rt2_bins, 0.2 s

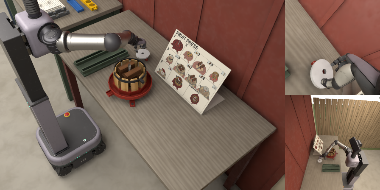R 577 -173 77, 8 0 -100, 100 3 8, 29, tips 13 11 104, 13 68 106, 5 36 62, -8 34 55. Base. Camera -226 -1277 1245, 38 52 -77, 80 -59 0

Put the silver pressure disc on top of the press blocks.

0 129 129 120 128 127 120 163 128 128 128 128 128 128 128 128 128 128 128 128 128 128 128
